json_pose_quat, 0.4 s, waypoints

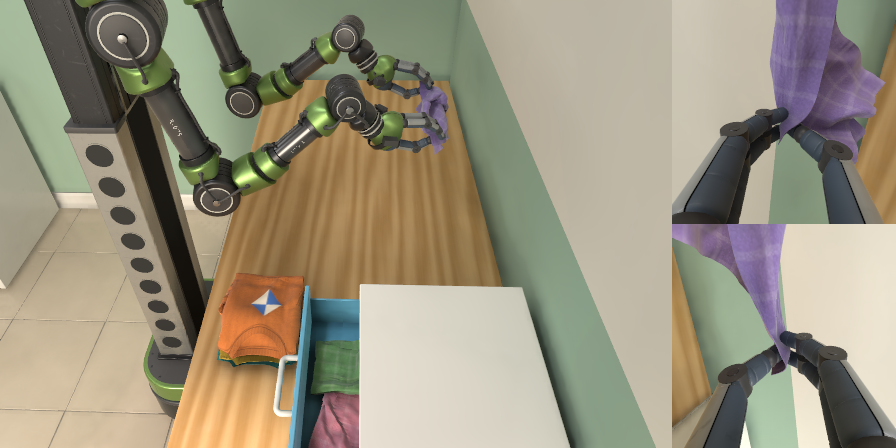R 651 -113 1142, 96 20 -20, 21 -1 98, 0, tips 0 -3 146, 12 4 148, -12 4 147. L 652 122 1140, 96 -20 -21, -21 -1 -98, 0, tips 0 7 147, 12 -4 148, -12 -5 149. Base. Camera 470 -1089 1765, -3 74 -67, 100 3 -1
{"right": {"position": [0.651, -0.113, 1.142], "rotation": [0.384, 0.504, 0.589, 0.502], "gripper": 0.000, "thumb": [0.000, -0.003, 0.146], "index": [0.012, 0.004, 0.148], "middle": [-0.012, 0.004, 0.147]}, "left": {"position": [0.652, 0.122, 1.140], "rotation": [0.383, -0.505, 0.589, -0.501], "gripper": 0.000, "thumb": [0.000, 0.007, 0.147], "index": [0.012, -0.004, 0.148], "middle": [-0.012, -0.005, 0.149]}, "base": [0.000, 0.000, 0.000]}

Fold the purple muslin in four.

{"right": {"gripper": 0.001, "thumb": [0.000, 0.022, 0.130], "index": [0.012, -0.018, 0.136], "middle": [-0.012, -0.015, 0.137]}, "left": {"position": [0.652, 0.133, 1.140], "rotation": [0.383, -0.506, 0.589, -0.500], "thumb": [0.000, -0.001, 0.143], "index": [0.012, 0.002, 0.145], "middle": [-0.012, 0.004, 0.145]}}
